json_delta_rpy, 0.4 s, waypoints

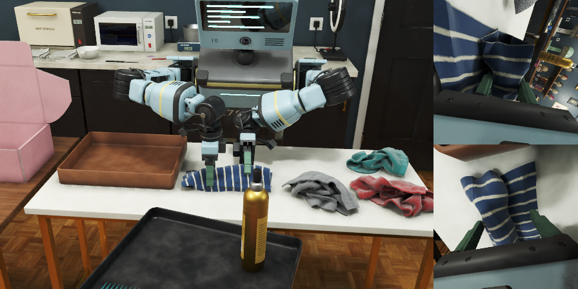R 531 -84 837, -2 1 -100, -100 -5 2, 94. L 537 28 839, 88 5 -48, 48 2 88, 43. Base. Camera 1674 38 1477, -90 -8 -43, -9 100 1

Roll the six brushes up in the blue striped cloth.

{"right": {"position": {"x": 0.3, "y": -0.2, "z": -7.6}, "rotation": {"roll": -0.7, "pitch": 11.9, "yaw": 0.0}, "grip": 0.83}, "left": {"position": {"x": 0.2, "y": 1.0, "z": -0.2}, "rotation": {"roll": -0.1, "pitch": 0.0, "yaw": 0.0}, "grip": 0.38}, "base": {"forward": -0.5, "left": 0.4, "turn_left": 0.0}}
